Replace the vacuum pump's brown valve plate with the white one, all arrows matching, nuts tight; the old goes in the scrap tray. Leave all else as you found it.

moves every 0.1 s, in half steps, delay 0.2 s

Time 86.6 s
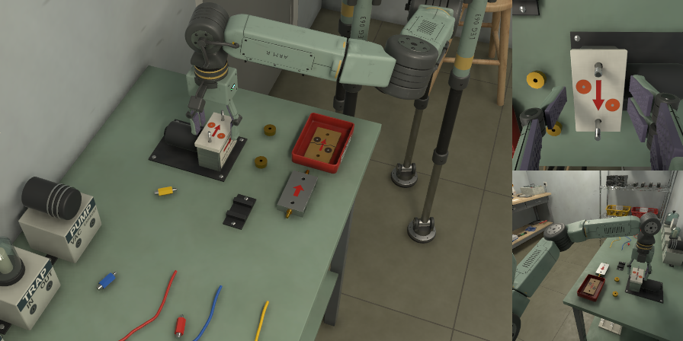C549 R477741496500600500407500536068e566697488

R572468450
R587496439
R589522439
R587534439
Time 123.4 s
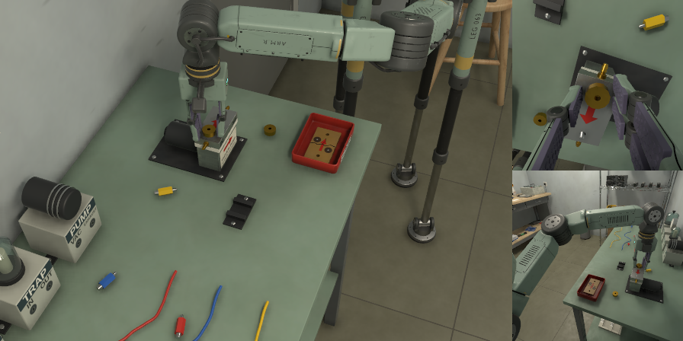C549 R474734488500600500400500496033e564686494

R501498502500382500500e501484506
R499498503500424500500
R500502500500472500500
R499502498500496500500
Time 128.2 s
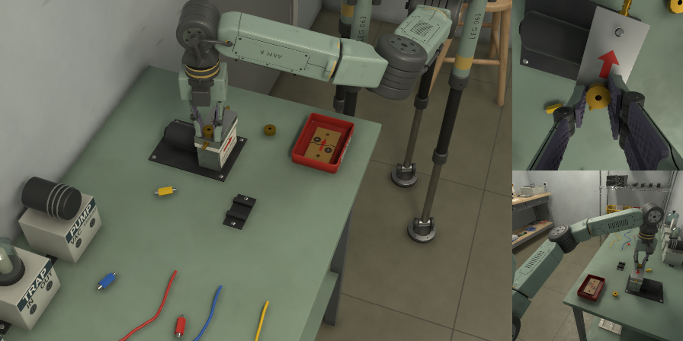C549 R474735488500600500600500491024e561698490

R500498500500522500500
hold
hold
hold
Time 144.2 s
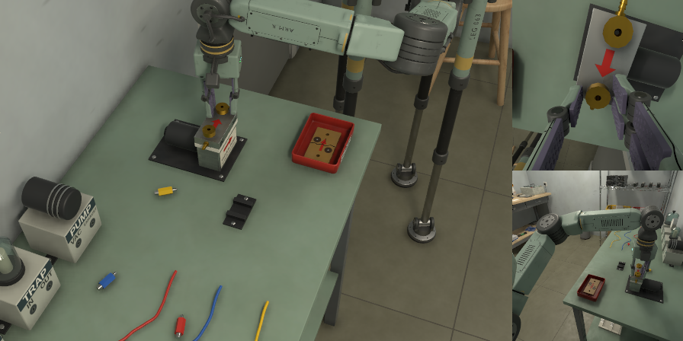C549 R480734504500600500400500499033e568687491

R500500500500386500489
R500500500500440500500
R500500500500504500500
R500502500500568500500
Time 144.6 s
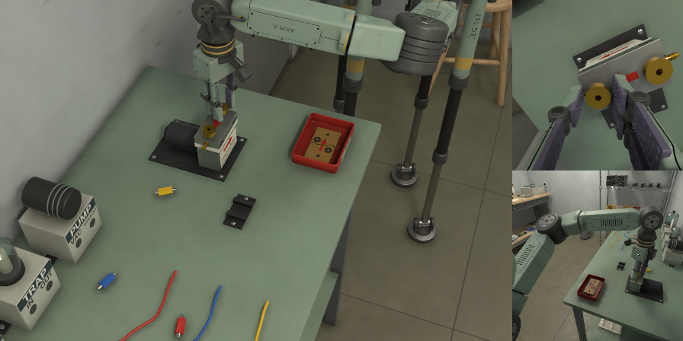C549 R480734504500600500433500426029e569687491

R502502499500606500500
R502502499500622500496
R500500500500624500500e489534490
R500500500500622500500
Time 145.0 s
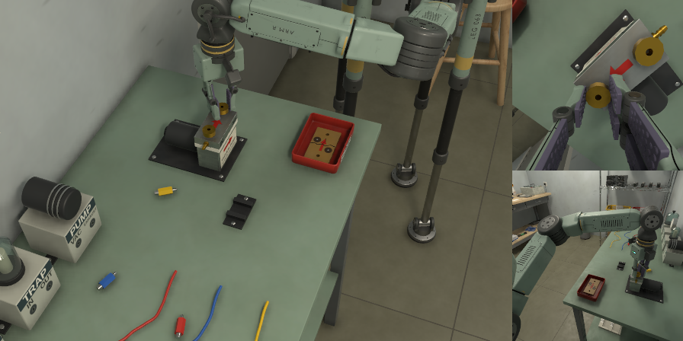C549 R480734504500600500405500470025e568689490

R500502500500622500500
R500502500500624500500
R500502500500622500500
R500502500500624500500e500498500
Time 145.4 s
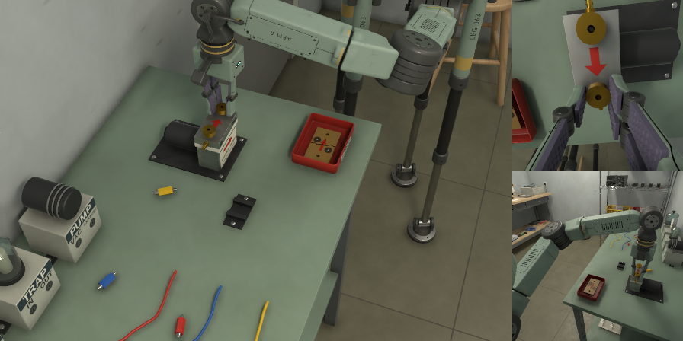C549 R480734504500600500416500555024e567695489

R500502500500624500500
R500502500500624500500
R500500500500622500500e498498501
R500502500500626500500
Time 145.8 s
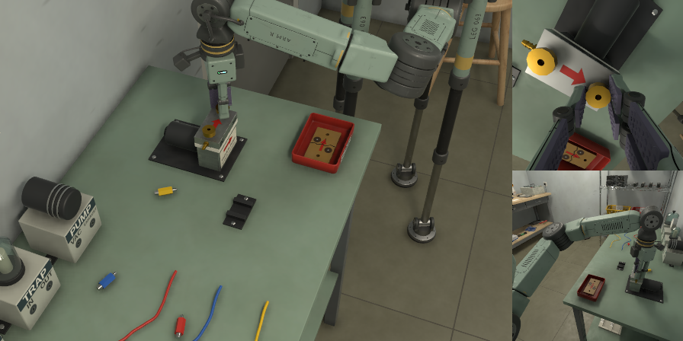C549 R480734504500600500490500600024e566696488

R500502500500624500500
R500502500499622498500e501494502
R500502500500626500500
R501502502500624500500
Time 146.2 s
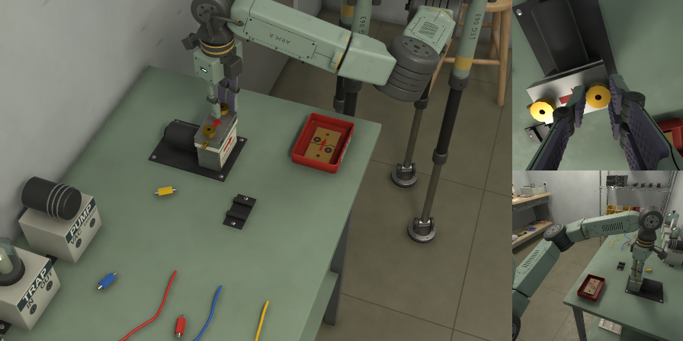C549 R480734504500600500572500570024e566698488

R501500502500624500500e501494502
R501500502500622500500
R501502502500626500500e499506498
R501502502500624500500e503494501
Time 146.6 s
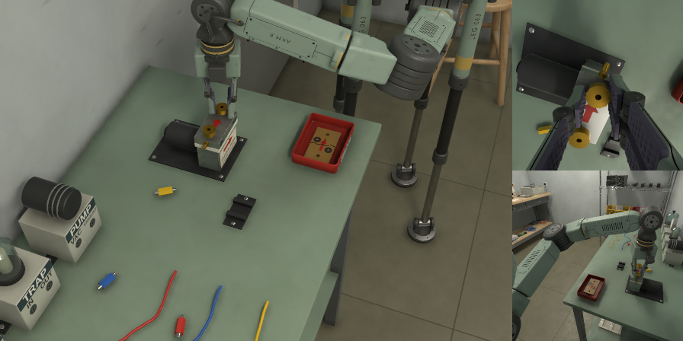C549 R480734504499600500599501487024e566697488

R503502501500624500500
R503500501500622500500
R502500499499618498500
R502500499500574500500
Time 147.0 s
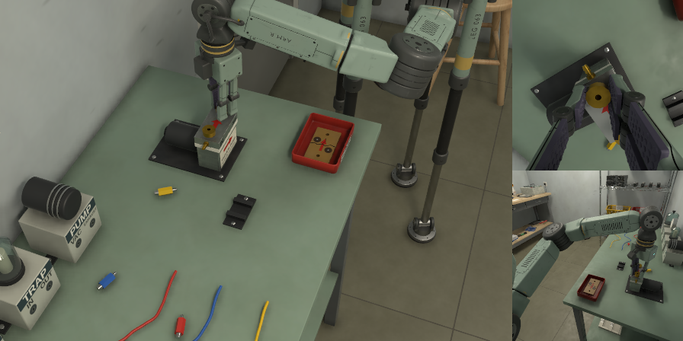C549 R480734504499600500552501415024e566697488

R500500500500530500500
hold
hold
R502500499500484500510
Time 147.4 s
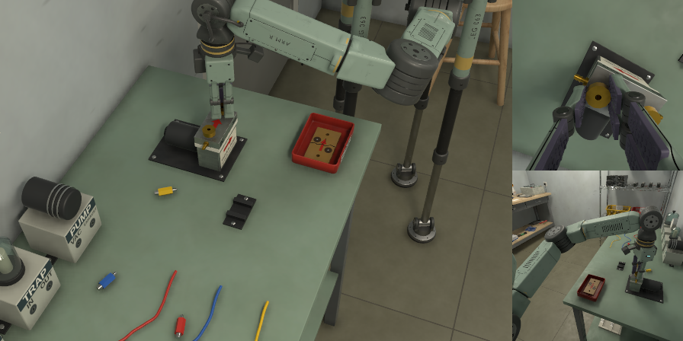C549 R480734504499600500510500401024e565700487

R502500499500464500508
R500500500499428498500
R498500501500396500500
R498500501500380500500
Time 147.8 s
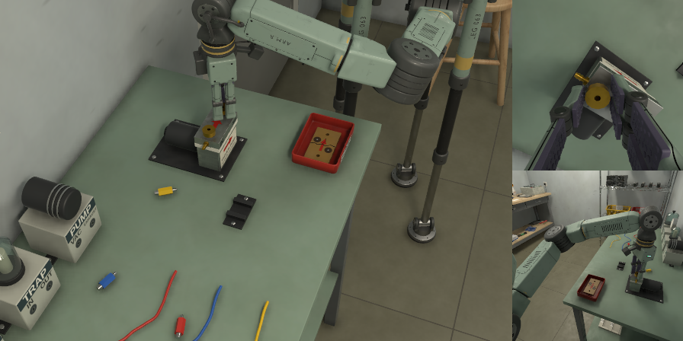C549 R480734504499600500528500404032e566699487

R502500499500376500500
R500500500500378500500
R500500500500376500500
R499498498500376500500e509466511
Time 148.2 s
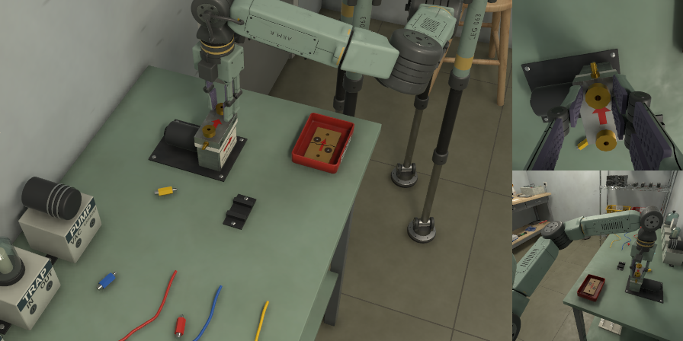C549 R480734504500600500591500459033e567695489

R499500498500378500500
R500500500500378500500e505480506
R500500500500376500500e503496501
R500500500500378500500
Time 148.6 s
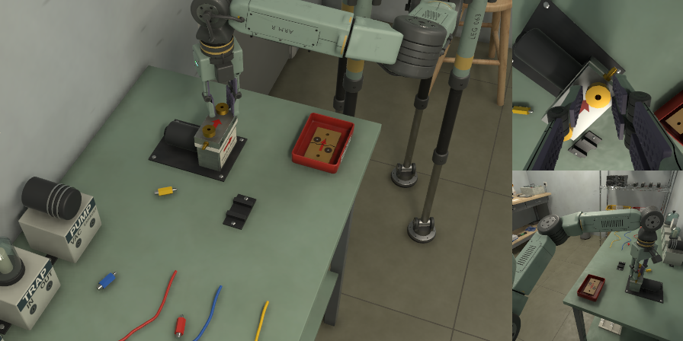C549 R480734504500600500589500546033e568688491

R500500500500376500500e500504500
R502498499498376501500
R502500499500378500500e501504497
R500498500500376500500e499502498
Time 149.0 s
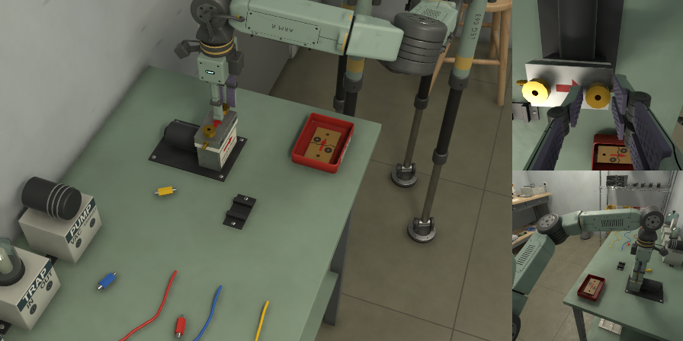C549 R480734504500600500521500598033e568687491

R500502500500376500500e498508496
R500502500500376500500e500500500
R501500502500378500500e501496502
R500500500500378500500e499504498
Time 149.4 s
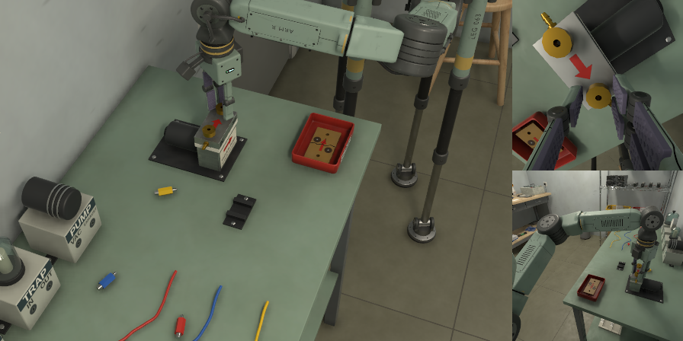C549 R480734504500600500436500577033e568687491

R500500500500376500500
R500500500500378500500e499502498
R501498502499374498500
R501500502500378500500e502490504
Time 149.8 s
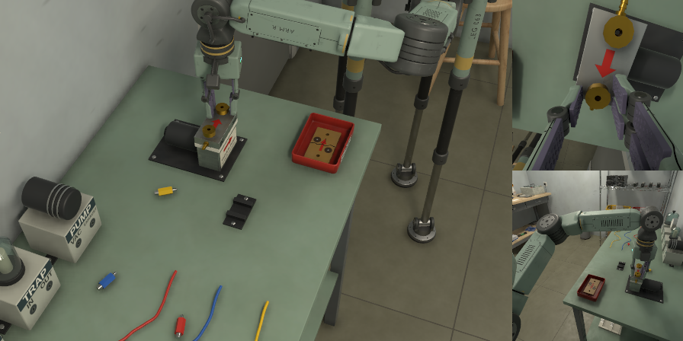C549 R480734504500600500400500498033e569687491

R500500500500388500489e502502499
R500500500500444500500
R500502500500506500500
R500500500500566500500
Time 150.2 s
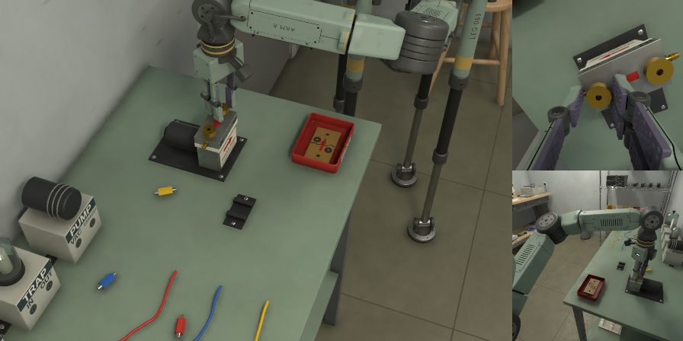C549 R480734504500600500433500426029e569686491

R500500500500604500500e491532489
R500500500500620500496
R500500500500624500500
R500500500500622500500
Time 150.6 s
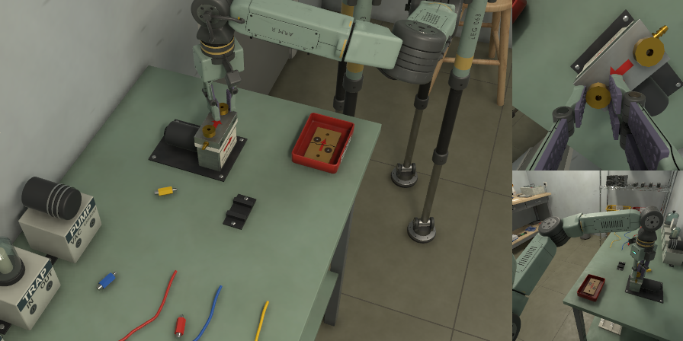C549 R480734504500600500405500470025e568690490

R500500500500624500500
R500500500502624499500
R500500500502624499500e497506499
R500500500500624500500
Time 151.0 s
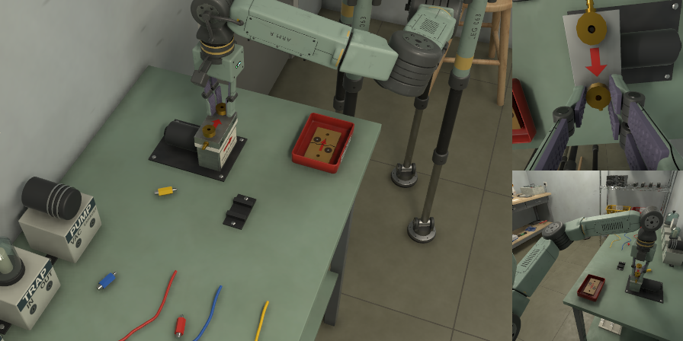C549 R480734504500600500416500555024e566696488

R500500500500622500500
R500500500500624500500e503496501
R500500500500626500500
R500500500500624500500
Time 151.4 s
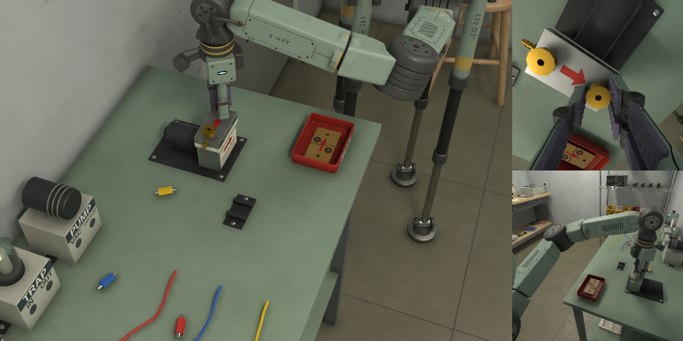C549 R480734504500600499491501600024e565698488

R500500500500624500500e500498500
R501500502500624500500e505486502
R501500502500624500500
R501500502500624500500e497504499
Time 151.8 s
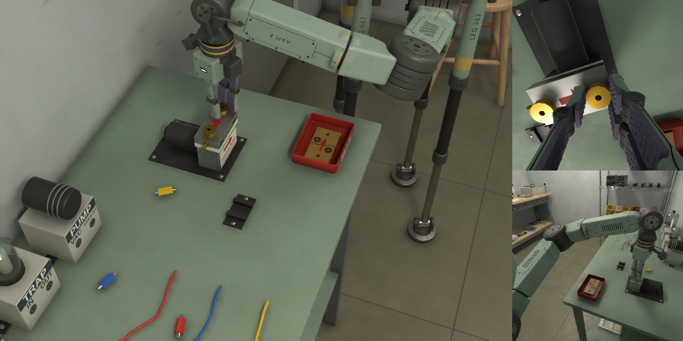C549 R480734504500600499572501569024e566698488

R501500502500624500500e503494501
R501500502500624500500
R500500500500624500500e500500500
R502500499500626500500e503494501
